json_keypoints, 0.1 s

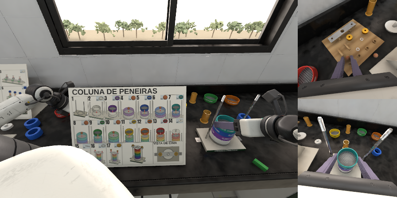R 600 51 1010, 51 52 -69, 71 -70 0, 81. L 262 632 925, 51 14 -85, 27 -96 0, 24. Base. Head 43 35. Camera 134 60 1367, 60 56 -57, 68 -73 0
{"right": {"points": [539.5, -11.1, 1092.6, 564.3, 86.1, 1009.7, 636.3, 15.3, 1009.6]}, "left": {"points": [200.4, 615.2, 1026.1, 268.0, 611.0, 924.6, 256.3, 653.2, 924.5]}, "base": [0.0, 0.0, 0.000], "head": [0.750, 0.605]}

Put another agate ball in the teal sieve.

{"right": {"points": [539.9, -10.6, 1091.1, 566.2, 84.6, 1007.6, 634.8, 17.2, 1007.7]}, "left": {"points": [200.6, 615.4, 1025.2, 267.5, 612.7, 923.6, 256.7, 651.5, 923.5]}}
